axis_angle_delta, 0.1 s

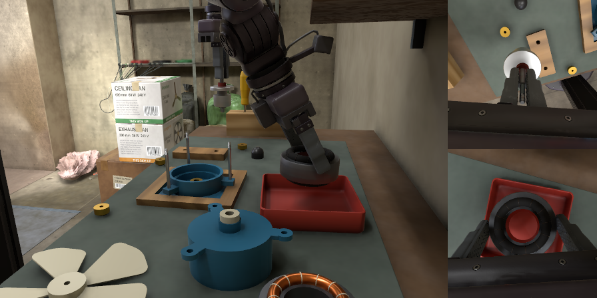R 664 -50 959, 42 17 -89, 36 -93 -1, 90. L 459 245 1060, 0 0 -100, -41 -91 0, 9. Base. Camera 656 -604 1131, -22 93 -29, 98 22 -3

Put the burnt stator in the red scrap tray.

right position: 0.0 -0.1 -0.3; rotation: -0.38 -0.21 -0.90 1.0; gripper: 8.1
left position: -0.1 0.0 0.2; rotation: -0.07 -1.00 -0.06 0.1; gripper: 0.0
base: 0.0 0.0 0.0
